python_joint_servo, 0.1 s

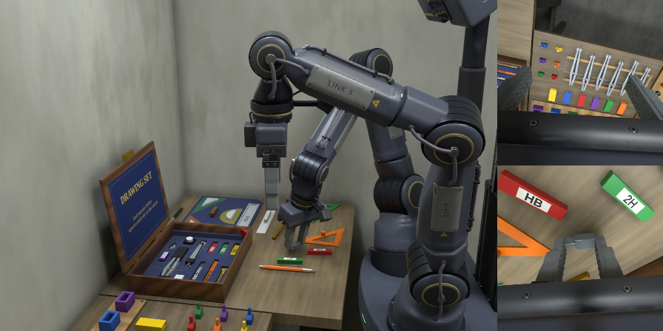R joints -37 19 -2 125 -40 53 112, 338 -113 26, 16 -20 -97, 77 64 0, 33. L joints -4 5 4 62 -22 114 -1, 375 322 344, 0 0 -100, 0 100 0, 110. Torso joints 333. Base. Camera 341 1212 695, 8 -94 -33, -100 -8 -3
right.servo_j([-0.638, 0.331, -0.041, 2.189, -0.690, 0.931, 1.954])
right.gripper.move(0.033)
left.servo_j([-0.068, 0.086, 0.067, 1.083, -0.387, 1.993, -0.022])
left.gripper.move(0.110)
torso.move(0.333)
base.move(0.000, 0.000, 0.000)

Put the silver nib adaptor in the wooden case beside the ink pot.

right.servo_j([-0.635, 0.280, -0.022, 2.121, -0.643, 1.029, 1.853])
right.gripper.move(0.025)
